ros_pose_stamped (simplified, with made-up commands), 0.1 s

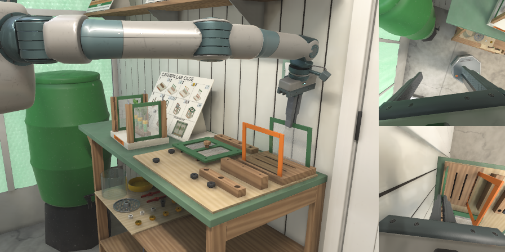R 638 -739 166, 21 13 -97, -90 42 -14, 5. L 397 418 339, 0 0 -100, 0 -100 0, 128. Base. Camera -484 -1012 456, 83 50 -26, 52 -86 0
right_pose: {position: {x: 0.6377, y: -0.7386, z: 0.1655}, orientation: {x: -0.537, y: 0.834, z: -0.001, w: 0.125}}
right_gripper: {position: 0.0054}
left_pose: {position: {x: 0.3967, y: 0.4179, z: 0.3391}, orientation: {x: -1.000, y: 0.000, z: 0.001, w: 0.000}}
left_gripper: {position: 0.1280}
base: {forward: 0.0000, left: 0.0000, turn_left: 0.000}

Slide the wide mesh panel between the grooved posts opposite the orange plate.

right_pose: {position: {x: 0.6377, y: -0.7385, z: 0.1699}, orientation: {x: -0.537, y: 0.834, z: -0.002, w: 0.126}}
right_gripper: {position: 0.0000}
left_pose: {position: {x: 0.3968, y: 0.4179, z: 0.3391}, orientation: {x: -1.000, y: 0.000, z: 0.001, w: 0.000}}
